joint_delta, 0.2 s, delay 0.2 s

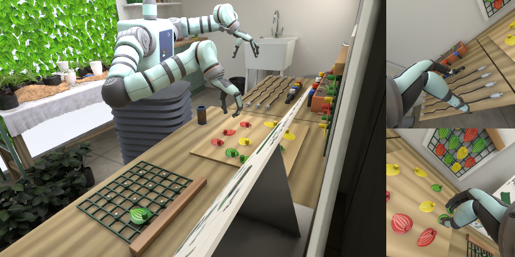R joints 14 68 0 123 78 -113 98, 439 -419 120, -1 -1 -100, 85 -52 0, 25, tips 13 20 104, 20 58 105, 6 58 105. L joints 93 36 -64 111 100 -122 131, 467 -3 224, 0 0 -100, -100 0 0, 81, tips 13 10 103, 18 -89 104, 3 -90 105. Torso joints 259. Camera 500 -1109 412, -24 86 -45, 97 23 -7

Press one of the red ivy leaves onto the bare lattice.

R690402285476500335734501t500499500m500500500 L500500500501500500501500
